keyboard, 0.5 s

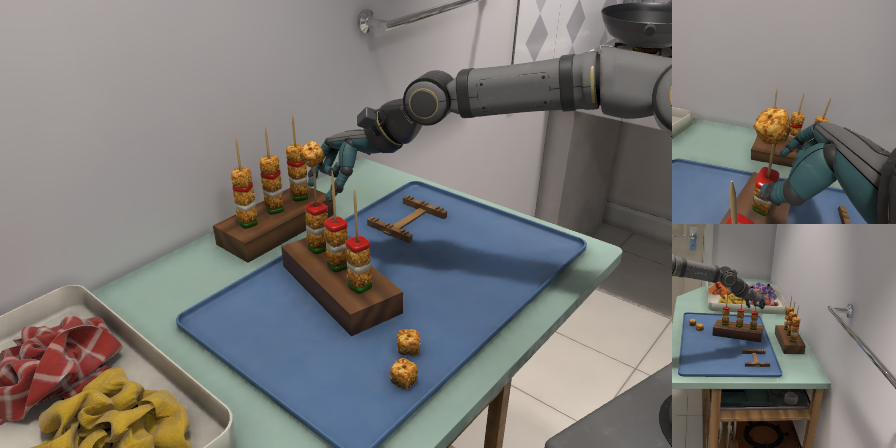R -41 426 828, -50 82 -29, -52 -1 86, 26, tips 12 13 105, 13 67 105, 5 36 60. Base. Camera 578, -2 51 86, 100 5 0

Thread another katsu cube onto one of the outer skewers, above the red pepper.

> d4 r51 i8 q1 l3 z2
